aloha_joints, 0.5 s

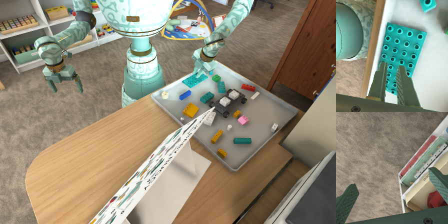R joints 7 -2 11 95 136 122 127, 372 -294 819, 0 0 -100, 0 100 0, 110. L joints 8 59 -45 106 91 -85 9, 240 304 826, -24 -23 -94, 70 63 -33, 15. Torso joints 442. Base. Camera 1057 169 1440, -67 0 -74, -2 100 1
[0.148, 1.033, -0.785, 1.856, 1.596, -1.491, 0.155, 0.14, 0.119, -0.027, 0.193, 1.660, 2.367, 2.132, 2.209, 1.00, 0.442, 0.000, 0.000, 0.000]

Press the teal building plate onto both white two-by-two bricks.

[0.148, 1.001, -0.791, 1.798, 1.587, -1.476, 0.121, 0.14, 0.119, -0.027, 0.194, 1.660, 2.367, 2.131, 2.209, 1.00, 0.442, 0.000, 0.000, 0.000]
